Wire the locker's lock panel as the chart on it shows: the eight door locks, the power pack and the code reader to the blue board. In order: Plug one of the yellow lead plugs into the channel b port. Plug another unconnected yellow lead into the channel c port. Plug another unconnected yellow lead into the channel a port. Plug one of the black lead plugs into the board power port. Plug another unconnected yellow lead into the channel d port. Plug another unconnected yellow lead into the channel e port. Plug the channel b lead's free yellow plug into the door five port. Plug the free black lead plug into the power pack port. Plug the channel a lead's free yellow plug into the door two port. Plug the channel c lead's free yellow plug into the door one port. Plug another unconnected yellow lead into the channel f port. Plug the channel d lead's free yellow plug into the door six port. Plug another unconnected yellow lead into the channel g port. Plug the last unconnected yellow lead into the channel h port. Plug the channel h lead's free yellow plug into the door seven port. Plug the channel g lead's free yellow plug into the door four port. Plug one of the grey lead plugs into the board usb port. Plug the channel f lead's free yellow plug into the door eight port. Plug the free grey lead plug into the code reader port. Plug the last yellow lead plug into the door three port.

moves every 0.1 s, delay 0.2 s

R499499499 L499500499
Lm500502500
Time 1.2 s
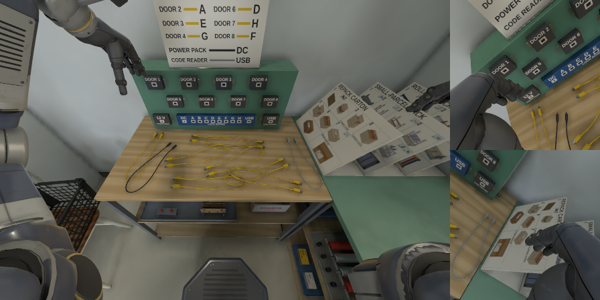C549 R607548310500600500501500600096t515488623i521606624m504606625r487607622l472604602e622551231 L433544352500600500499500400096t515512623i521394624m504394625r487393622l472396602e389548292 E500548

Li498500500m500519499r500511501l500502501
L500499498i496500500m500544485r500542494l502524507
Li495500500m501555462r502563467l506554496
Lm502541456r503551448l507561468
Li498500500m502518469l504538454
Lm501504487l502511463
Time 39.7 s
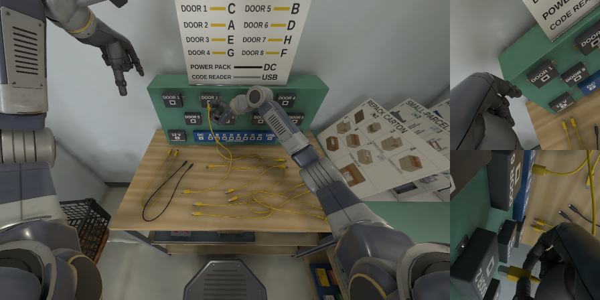C549 R478588387413499549495600495002t518535606i518558609m507545563r490543556l478542551e563591305 L433544351500600500499500400072t515512623i515394624m506456574r490459567l479461560e394554297 E500548

R501498504t501507498
R501499503t502510496i502486490
R501498503t503512495i499485490
Rt504514493i500484488
Rt505518491i504482488
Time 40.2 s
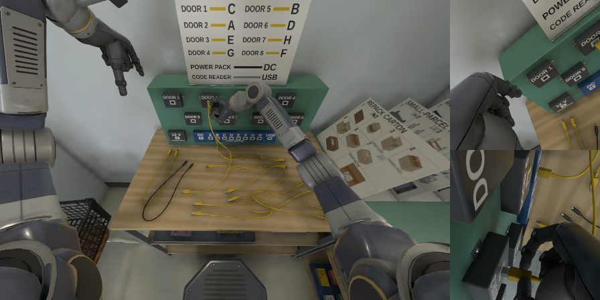C549 R478588390413499548496600495002t516534606i520558607m507545563r490543556l478542551e562590306 L433544351500600500499500400072t515512623i515394624m506456574r490459567l479461560e394554297 E500548

Rt505520489i504481486
Rt505521488i505480485
R502500500
R502501501
R502500502
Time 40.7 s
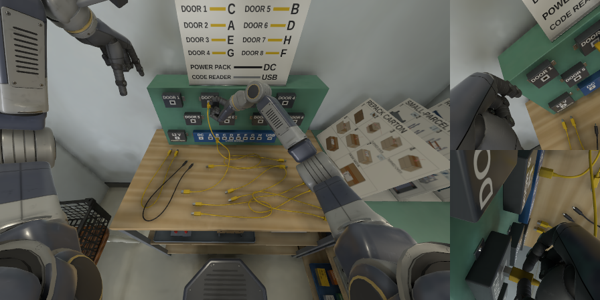C549 R478587390413499548496600495002t516534607i519557607m507545563r490543556l478542551e562590306 L433544351500600500499500400072t515512623i515394624m506456574r490459567l479461560e394554297 E500548

R502500504
R501499507
R501499508
R501498509
R501498510
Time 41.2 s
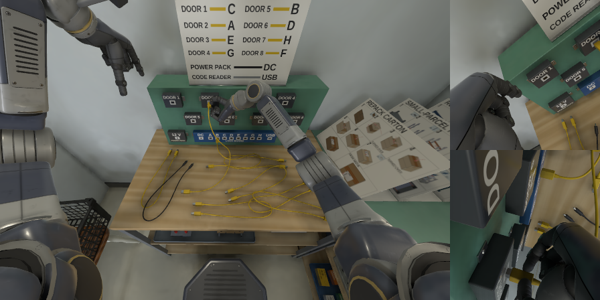C549 R479588392412499548496600495002t516534606i518558607m507545563r490543556l478542551e561589307 L433544351500600500499500400072t515512623i515394624m506456574r490459567l479461560e394554297 E500548

R501498510t505521487i505480487
R500498508
hold
hold
R501498505
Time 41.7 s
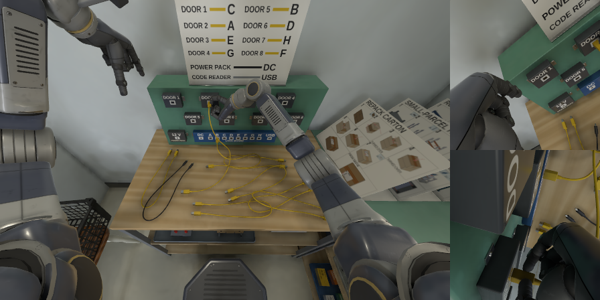C548 R479588394412499548496600494002t514534606i518558607m507545563r490543556l478542551e560588308 L433544352500600500499500400072t515512623i515394624m506456574r490459567l479461560e394554298 E500548

R501499502
hold
R500499502
hold
hold
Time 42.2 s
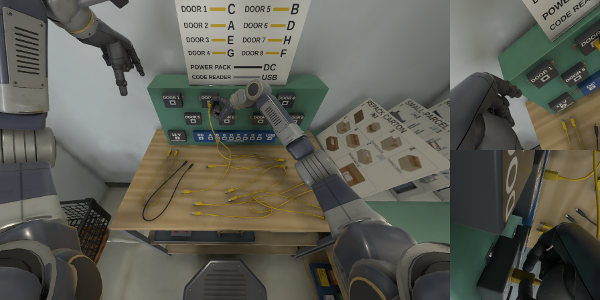C549 R479588394412499548496600495002t515534606i518558608m507545563r490543556l478542551e560588307 L433544351500600500499500400072t515512623i515394624m506456574r490459567l479461560e394554297 E500548

R500499501t504516490i503484490
R500499500t501506497i501494497
Rt500499500i500501500
Rt499497500i499502500
Rt500495502i499504500
Rt500495502i499505500
Rt501494500i499508500m500499505r500498504l501498503
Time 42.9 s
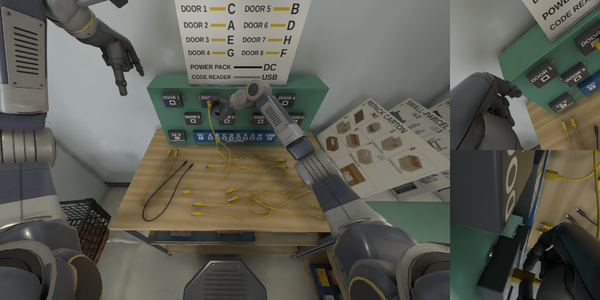C549 R479588393413499549496600495005t514532606i518559608m507545563r490543556l478542551e560588307 L433544351500600500499500400072t515512623i515394624m506456574r490459567l479461560e394554297 E500548

Rt502496499m500498507l500499503
R502499497m500498507r500498507l501498505
R502499497t502500500m500500506r500500504l500499503
Rm500500505r500500503l500500502
Rr500500502l500500502
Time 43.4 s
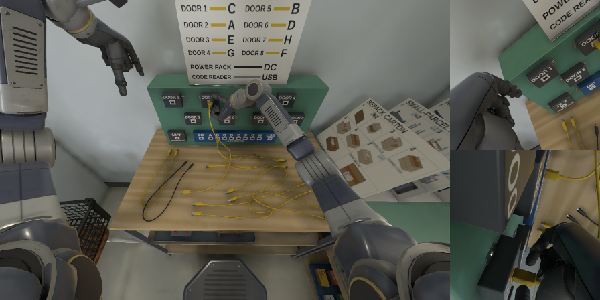C549 R479588393413499549496600495014t516526607i517568608m507543571r490541562l478540556e561588307 L433544351500600500499500400072t515512623i515394624m506456574r490459567l479461560e394554297 E500548

Rr500500502
Rr500500502
R500499497t500501500i500499500r500500502l501500502
R499498497502500499500
R498498497503500497500r500499501
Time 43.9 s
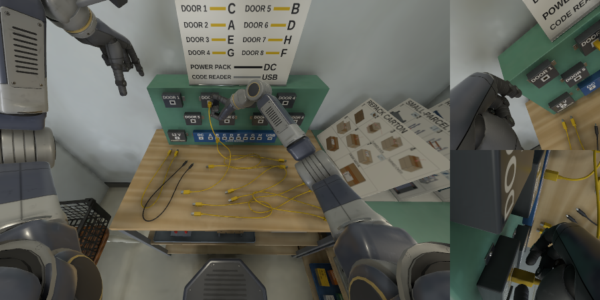C549 R479588393413499549496600495014t517526607i517568608m507543574r490541565l478540558e561589306 L433544351500600500499500400072t515512623i515394624m506456574r490459567l479461560e394554297 E500548

R498498497503500497500l500499501
R498498497503500498500t501504500i501495500
hold
R500499498t501504500i501495500
Ri500495500
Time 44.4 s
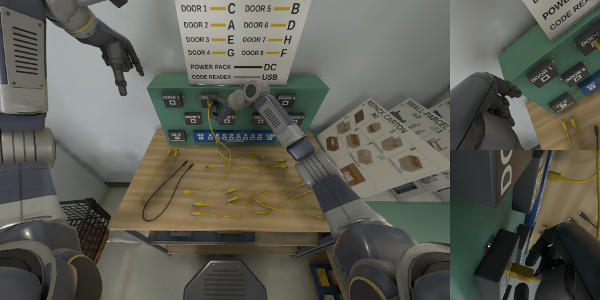C549 R478587392413500549500600500008t518530607i518563608m507543574r490540566l479539560e561588306 L433544351500600500499500400072t515512623i515394624m506456574r490459567l479461560e394554297 E500548

Rt500502500i500495500
Rt500502500i499500500
Rt500503500i500501500
Rt500503499
Rt500503500
Rt500503500
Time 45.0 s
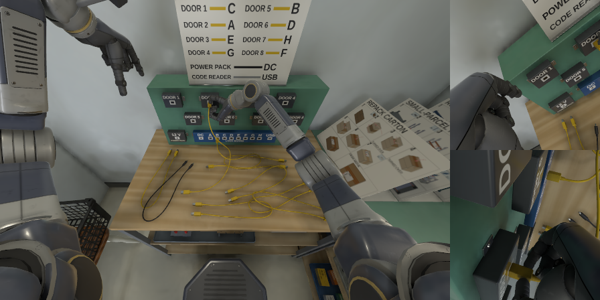C549 R478587392413500549500600500002t518535607i518562608m507543574r490540566l479539560e561588306 L433544351500600500499500400072t515512623i515394624m506456574r490459567l479461560e394554297 E500548

hold
R500499500t500505496i501492496m500500499r500501499l500501499
R500500500t501513491i503484491m500500497r500500497l501500497
Rt503519486i505479486
Rm500500497r500500497l501500497
Rm500500497r500500497l501500497
Rt503520487m500500497r500500497
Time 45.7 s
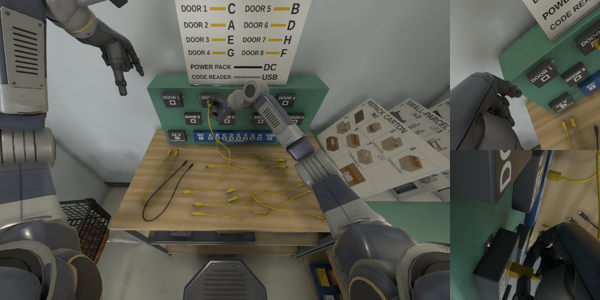C549 R477587392413500549500600500000t517536606i518560608m507543571r490540563l479539557e561588307 L433544351500600500499500400072t515512623i515394624m506456574r490459567l479461560e394554297 E500548

Rm500500497r500500497l500500498
R501499497m500500497r500500497l500500498
R500499495
R500499493i505479486m500500497r500501498l500501498
R500499489e505501499
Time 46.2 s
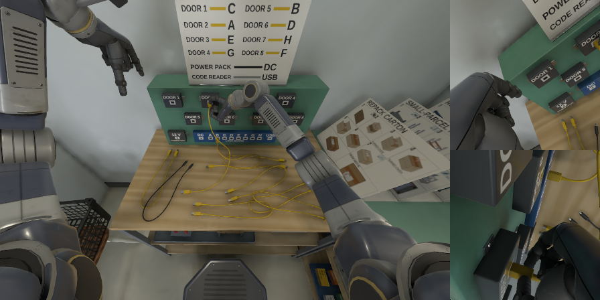C549 R478587391413500549500600500000t518536606i518560608m507543566r490540558l479539553e561589306 L433544351500600500499500400072t515512623i515394624m506456574r490459567l479461560e394554296 E500548

R500499484
R500499481t502521486i505479486m500501498r499501499l500501499
R499499481
R501499487
R501500494t501522485m500501500r500501499l500501499
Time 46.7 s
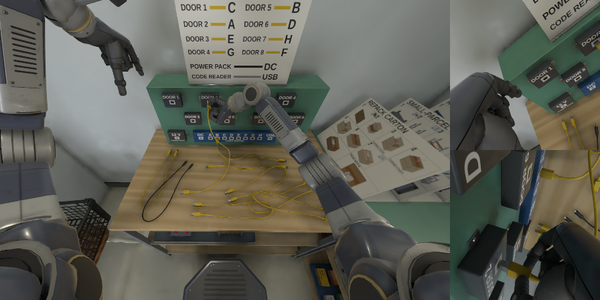C549 R477587385413500549500600500001t520536607i518559608m507544563r490541557l478541552e564591305 L433544351500600500499500400072t515512623i515394624m506456574r490459567l479461560e394554297 E500548

hold
hold
hold
hold
hold
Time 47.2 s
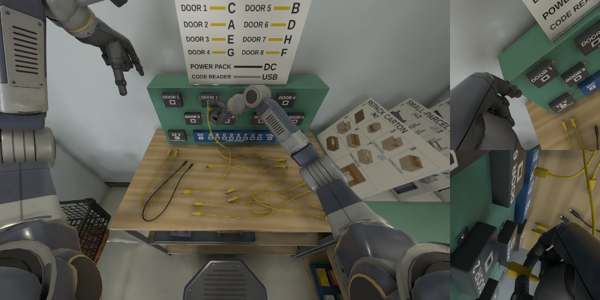C549 R477587385413500549500600500001t520536607i518559608m507545563r490542556l478542551e565591304 L433544351500600500499500400072t515512623i515394624m506456574r490459567l479461560e395554296 E500548

hold
R501498499
hold
R501499498
hold
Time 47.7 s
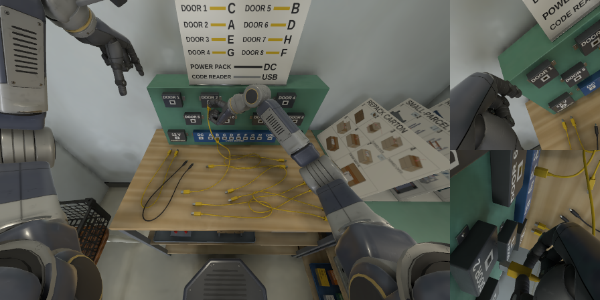C549 R477587385413500549500600500000t520537606i518559608m507545563r490542556l478542551e565591304 L433544351500600500499500400072t515512623i515394624m506456574r490459567l479461560e394554297 E500548

hold
hold
hold
hold
hold
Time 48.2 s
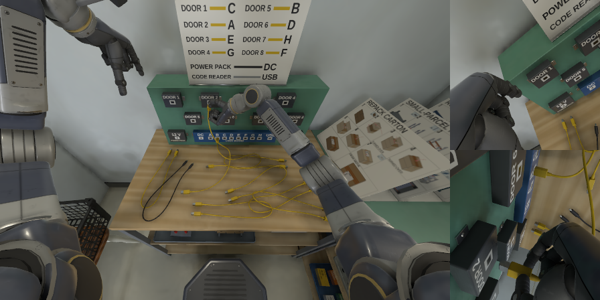C549 R477587384413500549500600500000t520537606i518559608m507545563r490542556l478542551e565591304 L433544351500600500499500400072t515512623i515394624m506456574r490459567l479461560e394554297 E500548

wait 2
R503506498
R505514496
R508525494500501499500
R512535493501501498500e509518487
R515544491501500498500e511522482
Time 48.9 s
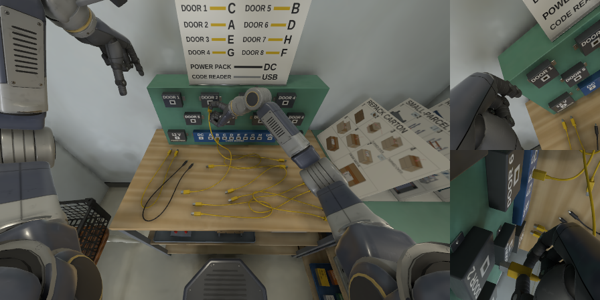C549 R479593383413501549501600500000t520537606i518559608m507545563r490542556l478542551e566596302 L433544351500600500499500400072t515512623i515394624m506456574r490459567l479461560e395554297 E500548

R516550490500500497500e509526479
R517553490500500497500e506527477
R516553490501500497500e505525476
R515551492e503520479
R514546496500501498500e500515483
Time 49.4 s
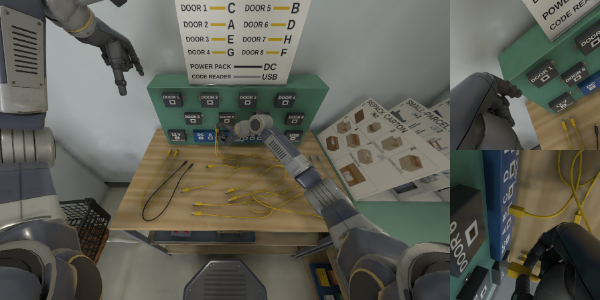C549 R487618379413504549505600501000t520537606i518559608m507545563r490542556l478542551e571610290 L433544351500600500499500400072t515512623i515394624m506456574r490459567l479461560e394554297 E500548

R511538501500501498500e498509491
R508529505
R505517507500500499500
R502508506
R501502503
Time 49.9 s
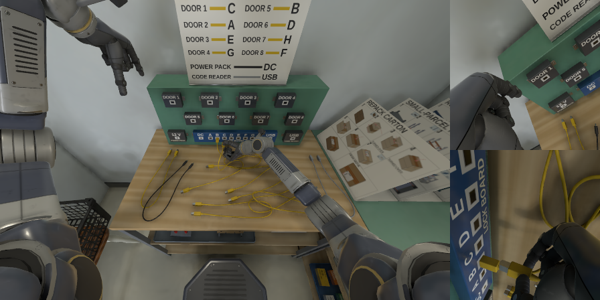C549 R492640380414506550508600501000t520537606i518559608m507545563r490542556l478542551e570614285 L433544351500600500499500400072t515512623i515394624m506456574r490459567l479461560e394554297 E500548

hold
hold
hold
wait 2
R500500500
hold
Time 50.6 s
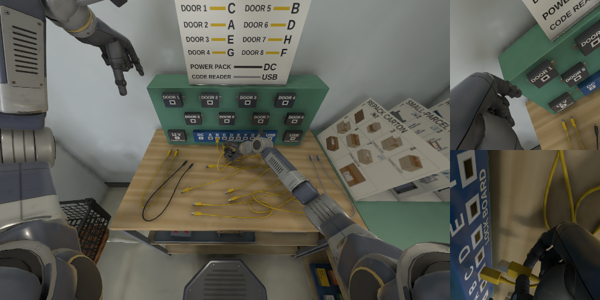C549 R493641381414507550508600501000t520537606i518559609m507545563r490542556l478542551e569614286 L433544351500600500499500400072t515512623i515394624m506456574r490459567l479461560e394554297 E500548

hold
hold
R501499502501500501500
R501499506502500501500
R501500510502500501500
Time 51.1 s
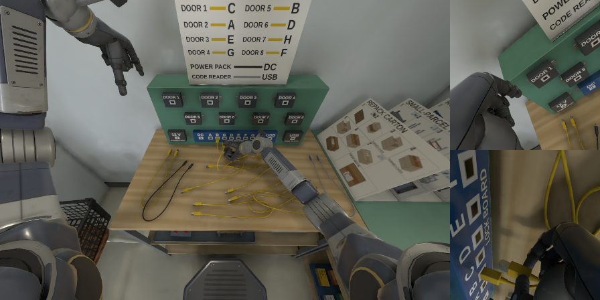C549 R493641382414506550508600502001t520537607i518559609m507545563r490542556l478542551e569614286 L433544351500600500499500400072t515512623i515394624m506456574r490459567l479461560e394554297 E500548

R501499513
R501499512
R501499510501500500500
R502499507
R502499504
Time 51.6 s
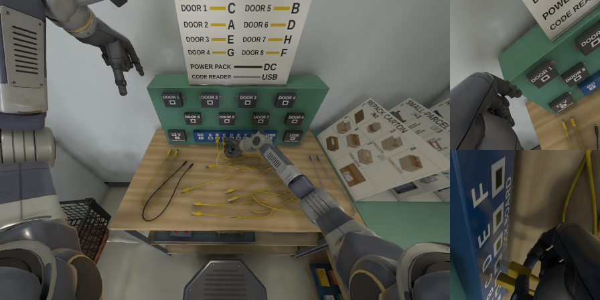C549 R493641389413504550507600504001t520537607i518559609m507545563r490542556l478542551e566611290 L433544351500600500499500400072t515512623i515394624m506456574r490459567l479461560e394554297 E500548

R502499503500500500500
hold
R501499501
hold
R502498501
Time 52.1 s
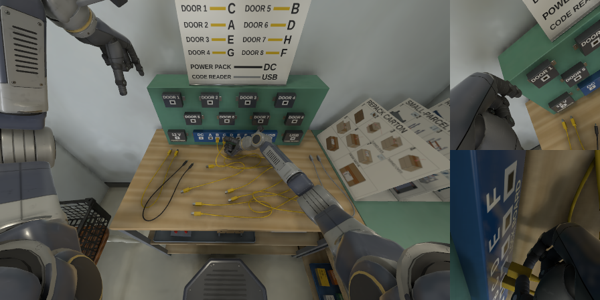C549 R493641390413504549507600504001t519536607i518559609m507545563r490542556l478542551e565610291 L433544351500600500499500400072t515512623i515394624m506456574r490459567l479461560e395554297 E500548

R502498503
R503498505
R503497506
R503497508i505478484r500501500
R503497509
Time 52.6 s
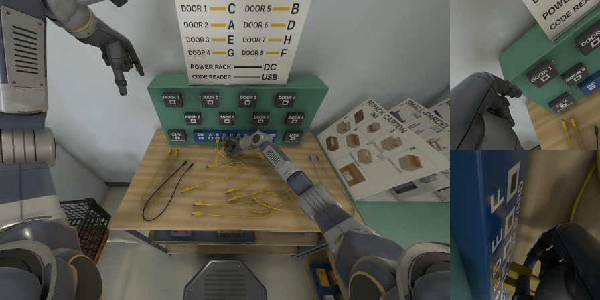C549 R493641391413504549507600504001t518537607i518560609m507545563r490542556l478542551e565610292 L433544351500600500499500400072t515512623i515394624m506456574r490459567l479461560e395554297 E500548

R503497509
R503496510
R502496508
R502496506
R502497506
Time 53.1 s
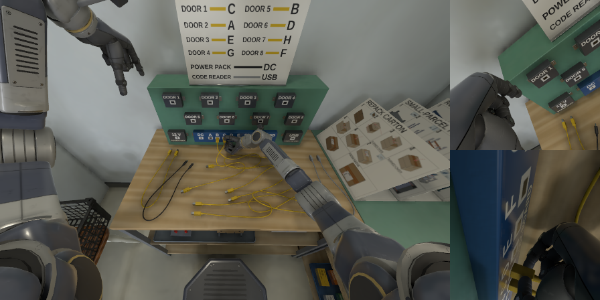C549 R493641393413505549507600503001t516537606i518560609m507545563r490543556l478542551e564608294 L433544352500600500499500400072t515512623i515394624m506456574r490459567l479461560e394554298 E500548

R502498504
R501498502
R501498501
hold
hold
hold
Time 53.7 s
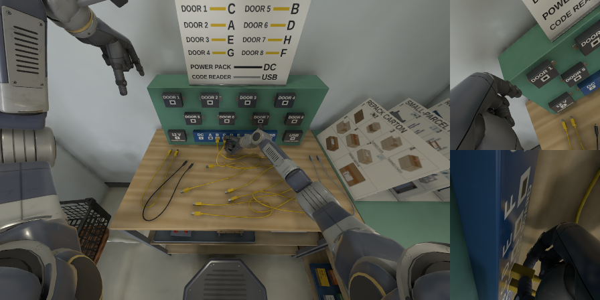C549 R493641393413504550507600504001t516537606i518559609m507545563r490543556l478542551e564609293 L433544351500600500499500400072t515512623i515394624m506456574r490459567l479461560e394554297 E500548

R501498500t502512494i502488493
R501498499t499500500i500499500
Rt500498500i500501500
Rt500497501i500503500
Rt500496501i500504500
Rt500493500i499508499m500499503r500499502l500499501
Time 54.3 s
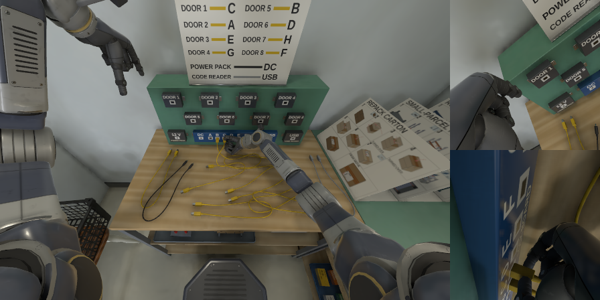C549 R494641392413504550507600504004t516535606i518561609m507545563r490543556l478542551e564609292 L433544351500600500499500400072t515512623i515394624m506456574r490459567l479461560e394554297 E500548

Rt500493501i499506499m500499507r500499504l501497503
Rt501495501m500498507l501498505
R501500498t501497499i500500499m500500506r500499506 Lt500498501i500502501
R504500495t501499499m500500505r500499505l500500502 L501505500501498500500t500490502i500510502e495502496
R507499491r500499505l500500503 L502513503502495499500t500488501i500512501e491503492
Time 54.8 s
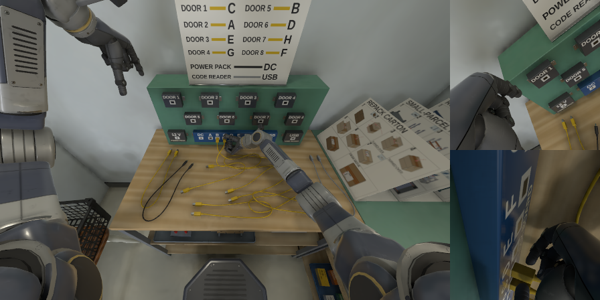C549 R494641392413504550507600504014t517527607i517568608m507543571r490541561l479539555e564609292 L433544351500600500499500400071t515512623i515395624m506456574r490459567l479461560e394554297 E500548

R514497484r500500502e515507489 L502526506504490498500t500487501i500511500e486508487
R523495479500500498500r500500502l500500503 L503537509506485497500e482511483
R535490477501500496500 L504548512508480496500i500509489e482509481
R544488476501500494500e514507487 L504558515509477496500t500499497i500512482e489519488
R552484478502499491500e527503478 L505561516509477495500t500495493i501510484e500530498
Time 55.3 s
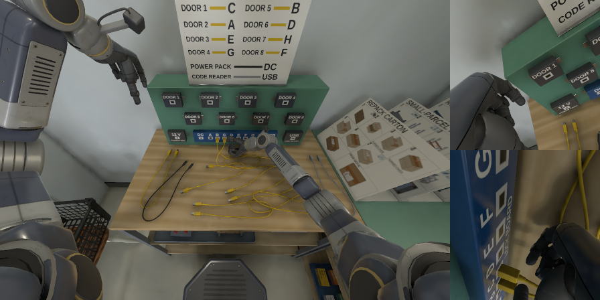C549 R502639385413506550509599504014t517526606i517568607m507544574r490541566l478539559e574614284 L434558355503600507518506402048t515496626i516410625m506456574r490459567l479461560e386558289 E500548

R557482480503499489500e533498480 L506561517509477495500t500491486i501509492e507535505
R560482481503500488500e530496481 L505561517509476496500t500490484i501510498e512536508
R560481481503499487500 L505560517510475496500t501490488i501511500e518535510
R560482478503499485500 L505561517510475495500t501489494i501505500e521535510
R559483476503499483500 L505561516509476495500t501489498i500503500e525535510
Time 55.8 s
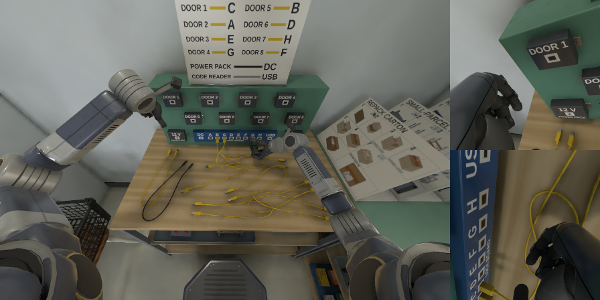C549 R535630373417522550531595509014t517526606i517568607m507544574r490541566l478539559e589613271 L436595367503596527564519425025t516484608i517431608m506456574r490459567l479461560e390576290 E500548

R558485474503499481500 L505561516509476496500t500495499i500502499e531539509
R557487472503499480500 L505561517509476496500t500497498i501508496m500500498r500500498l500500498
R556488469504500478500 L503560516509477496500t500501500i500501500m500500501r500500499l501500500
R555490467505499477500e516495467 L499558515508479497500t501498500m500500501e533524506
R554491465505499476500e514495464 L495550512506484497500t501498500i500501501m500500501l500500501e527516505
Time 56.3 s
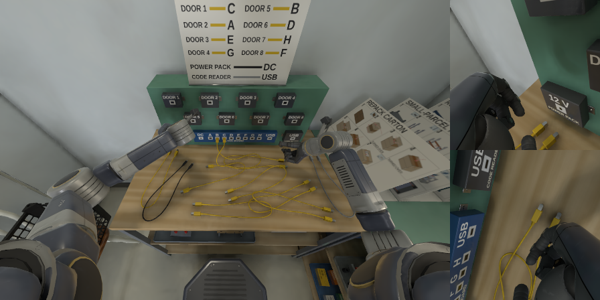C549 R564624360427545552559580514014t517526606i517568607m507544574r490541566l478539559e600610257 L439626376496591542589522460013t517475606i518437606m506456573r490459566l478461559e406596295 E500548

R553492464505499474500e509497461 L492540508505488498500t501490497i502509496m500500497r500500498l500499498e519512502
R551492464504499474500e505499459 L490527504503493499500t500498500i500499500m500501500r500500501l500499500
R551493465504500475500e500499458 L491516502m500500501r500500501l500500501
R547493469504500478500e497499461 L494507501
R540493474503500482500e496500467 L497502499
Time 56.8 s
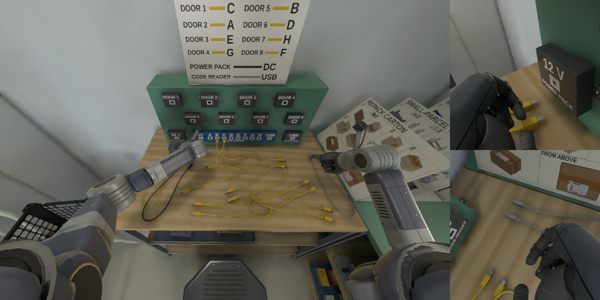C549 R598621339457570557590538521014t517526606i517568607m507544574r490541566l478539559e603609234 L435649382489587548596521484008t517470605i518437607m506457574r490460566l479461559e415602295 E500548

R530495481503500487500e496500477
R520496488502500492500
R510497494501500496500
R503499497500500498500
hold
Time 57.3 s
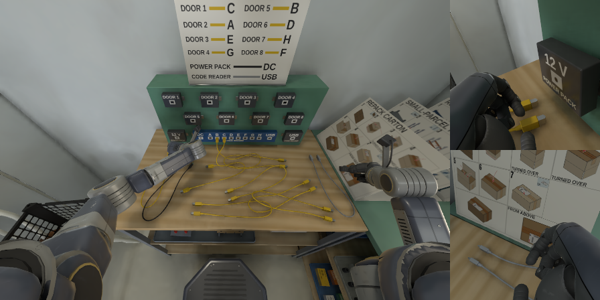C549 R613618330473575560596517522014t517526606i517568607m507544574r490541566l478539559e601609222 L434650382489587548596521483011t517471606i518435607m506457574r490460566l479461560e415602295 E500548

R499499499
hold
hold
R499499499
R498499499 L499499498
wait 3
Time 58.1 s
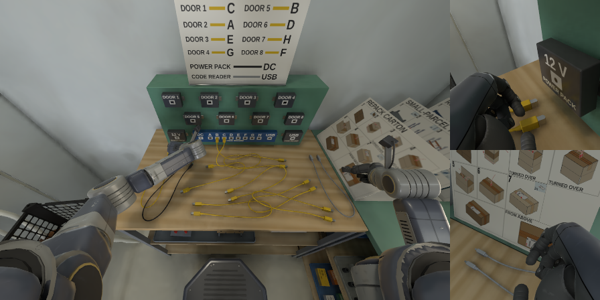C549 R613618330473576560596516522014t517526606i517568607m507544574r490541566l478539559e601609222 L434650382489587548596521483011t517471606i518435607m506457574r490460566l479461560e414602295 E500548

L495502500
L490506501501500501500
L485511502502501502500
L483514502502501502500
L487516502
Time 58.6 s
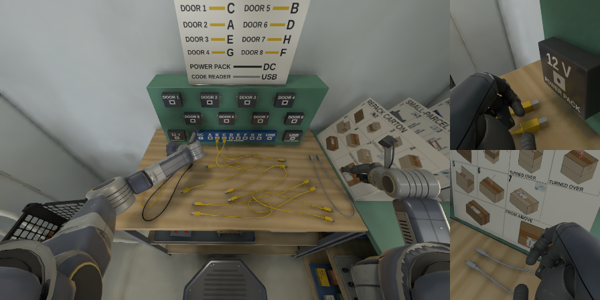C549 R613618330473576560596516522014t517526606i517568607m507544574r490541566l478539559e601609222 L431652383488586549596523483011t517471606i518435607m506457574r490460566l479461560e413603294 E500548

L492517501501500501500
L497513499
L499508499t500496500i500504500
L500504499i500505500
Lt500496500
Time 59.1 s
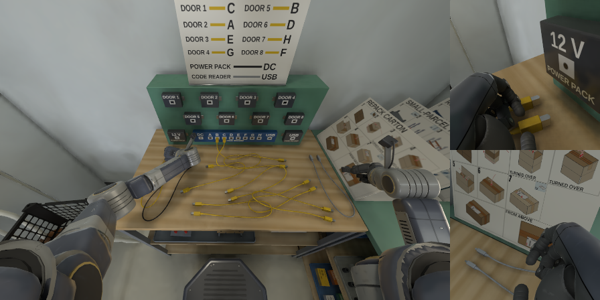C549 R613618330473576560596516522014t517526606i517568607m507544574r490541566l478539559e601609222 L427660384487585550595525483010t517471606i518435608m506457574r490460566l479461560e414606292 E500548

L499501499t500497500i501505500
Li501505500
Lt500498500i501505500
Lt500495497i501506496m500500499r500500499l500500499
Lt501486492i502513491m500500497r500500497l501500497
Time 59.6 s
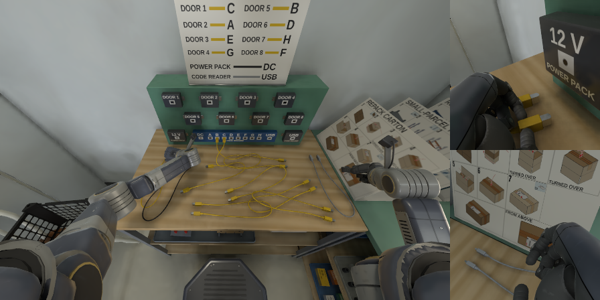C549 R613618330473576560596516522014t517526606i517568607m507544574r490541566l478539559e601609222 L427660384487585550595525483003t518467607i519441608m506457574r490460566l479461560e414606292 E500548

Lt502479487i503517487
Lt502484491i501513492m500500497r500500497l501499497
Lt502489494i497509495m500500497r500500497l501500497
Lt502492495i499508496m500500497
Lt502491494m500500497r500500497l500500498
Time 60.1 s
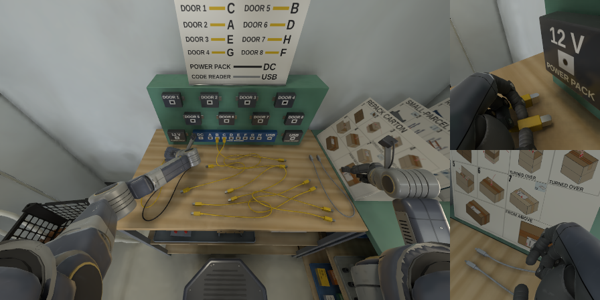C549 R613618330473576560596516522014t517526606i517568607m507544574r490541566l478539559e601609222 L427660384487585550595525483002t517466606i518442607m506456570r491460562l479460556e414606292 E500548

Lt501492495i501507496m500500497r499500497l500500498
Lm500500497l500500498
L500499499m500500497r500499497l500499498
L500495499m500500497r500499498
L499490499
